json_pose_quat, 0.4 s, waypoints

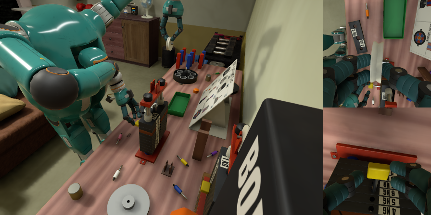R 365 -63 123, 42 0 -91, -19 98 -9, 33, tips 0 -26 146, 12 24 147, -12 25 147. L 413 214 412, -3 0 -100, 100 -1 -3, 9, tips 0 12 145, 12 -14 146, -12 -14 146. Base. Camera 675 -569 623, -28 75 -60, 93 37 4
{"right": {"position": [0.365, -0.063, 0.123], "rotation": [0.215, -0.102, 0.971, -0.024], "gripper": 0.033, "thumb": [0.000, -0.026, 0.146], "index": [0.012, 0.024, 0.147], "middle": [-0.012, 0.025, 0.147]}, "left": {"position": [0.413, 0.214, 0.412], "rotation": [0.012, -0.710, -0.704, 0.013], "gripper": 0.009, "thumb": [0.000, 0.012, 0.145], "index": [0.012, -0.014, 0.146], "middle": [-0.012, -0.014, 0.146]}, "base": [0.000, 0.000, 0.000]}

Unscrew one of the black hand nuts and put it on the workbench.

{"right": {"position": [0.366, -0.063, 0.188], "rotation": [0.172, 0.191, 0.966, 0.037], "thumb": [0.000, -0.025, 0.146], "index": [0.012, 0.023, 0.146], "middle": [-0.012, 0.024, 0.147]}, "left": {"rotation": [0.011, -0.711, -0.703, 0.013], "gripper": 0.000, "thumb": [0.000, -0.002, 0.138], "index": [0.012, -0.002, 0.141], "middle": [-0.012, -0.002, 0.141]}}
